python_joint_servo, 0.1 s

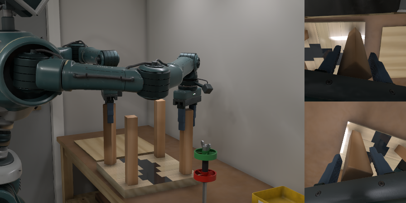R joints 85 28 -81 74 -96 95 105, 557 -164 201, -1 0 -100, -87 -49 1, 58. L joints 89 25 -89 115 -91 91 -105, 360 42 203, 0 0 -100, 26 97 0, 58. Torso joints 437. Base. Camera -153 -1319 549, 44 88 -20, 89 -45 0
right.servo_j([1.476, 0.496, -1.421, 1.283, -1.678, 1.655, 1.832])
right.gripper.move(0.058)
left.servo_j([1.550, 0.435, -1.556, 2.005, -1.587, 1.588, -1.835])
left.gripper.move(0.058)
torso.move(0.437)
base.move(0.000, 0.000, 0.000)

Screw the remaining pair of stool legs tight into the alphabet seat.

right.servo_j([1.481, 0.501, -1.430, 1.287, -1.669, 1.645, 1.339])
left.servo_j([1.543, 0.434, -1.548, 2.003, -1.589, 1.594, -1.350])
